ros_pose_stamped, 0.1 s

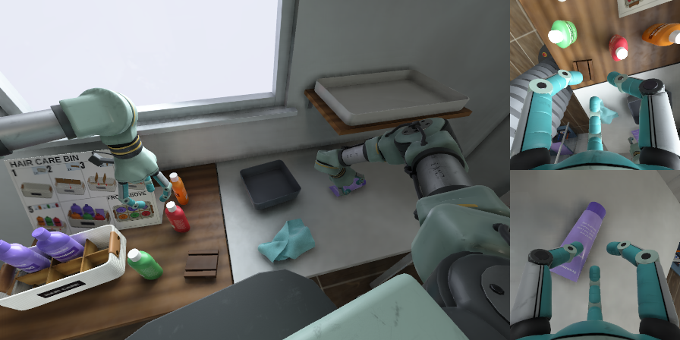R 458 -608 69, -4 -66 -75, -100 1 4, 39, tips 0 -28 147, 24 14 147, -24 13 147. L 511 86 284, -4 3 -100, 100 2 -4, 42, tips 0 29 146, 25 -14 146, -25 -15 147. Base. Head -23 46. Camera 102 -34 724, 64 -27 -72, -39 -92 0
right_pose: {position: {x: 0.4578, y: -0.6079, z: 0.0689}, orientation: {x: 0.662, y: -0.659, z: 0.236, w: 0.266}}
right_gripper: {position: 0.0395}
right_thumb: {thumb_x: 0.0000, thumb_y: -0.0279, thumb_z: 0.1472}
right_index: {index_x: 0.0237, index_y: 0.0141, index_z: 0.1468}
right_middle: {middle_x: -0.0243, middle_y: 0.0135, middle_z: 0.1468}
left_pose: {position: {x: 0.5105, y: 0.0861, z: 0.2845}, orientation: {x: -0.699, y: -0.715, z: 0.001, w: 0.024}}
left_gripper: {position: 0.0420}
left_thumb: {thumb_x: 0.0000, thumb_y: 0.0286, thumb_z: 0.1463}
left_index: {index_x: 0.0253, index_y: -0.0142, index_z: 0.1462}
left_middle: {middle_x: -0.0252, middle_y: -0.0150, middle_z: 0.1466}
base: {forward: 0.0000, left: 0.0000, turn_left: 0.000}
head: {pan: -0.401, tilt: 0.800}

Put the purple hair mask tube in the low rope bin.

right_pose: {position: {x: 0.4580, y: -0.6078, z: 0.0686}, orientation: {x: 0.661, y: -0.660, z: 0.238, w: 0.266}}
right_gripper: {position: 0.0398}
right_index: {index_x: 0.0240, index_y: 0.0144, index_z: 0.1469}
right_middle: {middle_x: -0.0246, middle_y: 0.0136, middle_z: 0.1469}
left_pose: {position: {x: 0.5107, y: 0.0861, z: 0.2844}, orientation: {x: -0.699, y: -0.715, z: 0.001, w: 0.024}}
left_gripper: {position: 0.0424}
left_thumb: {thumb_x: 0.0000, thumb_y: 0.0289, thumb_z: 0.1463}
left_index: {index_x: 0.0257, index_y: -0.0135, index_z: 0.1461}
left_middle: {middle_x: -0.0256, middle_y: -0.0151, middle_z: 0.1471}
base: {forward: 0.0000, left: 0.0002, turn_left: 0.000}
